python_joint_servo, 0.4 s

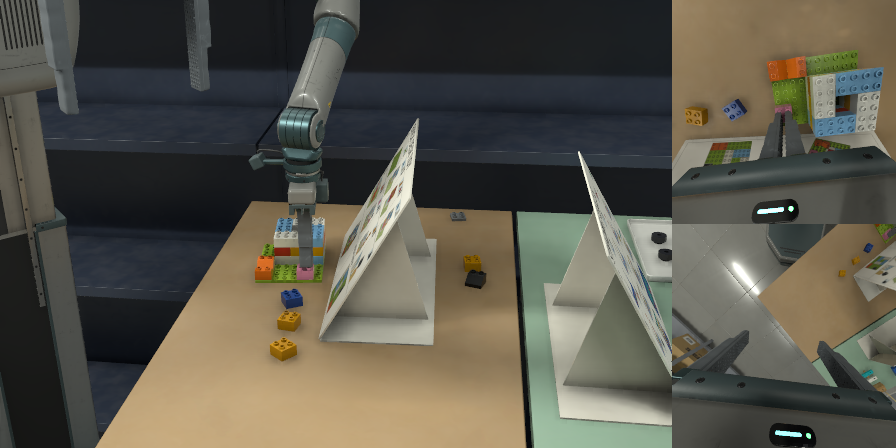R joints 110 5 -97 56 -70 97 -129, 715 -3 1375, 0 0 -100, 0 100 0, 128. L joints 3 82 -61 124 42 -51 110, 252 472 864, 0 0 -100, -81 58 0, 6. Torso joints 923. Base. Camera 1545 -321 1604, -76 51 -40, 56 83 -2
right.servo_j([1.927, 0.089, -1.697, 0.974, -1.226, 1.694, -2.257])
right.gripper.move(0.128)
left.servo_j([0.049, 1.439, -1.057, 2.158, 0.739, -0.898, 1.924])
left.gripper.move(0.006)
torso.move(0.923)
base.move(0.000, 0.000, 0.000)

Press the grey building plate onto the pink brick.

left.servo_j([0.049, 1.440, -1.057, 2.159, 0.740, -0.897, 1.923])
left.gripper.move(0.008)
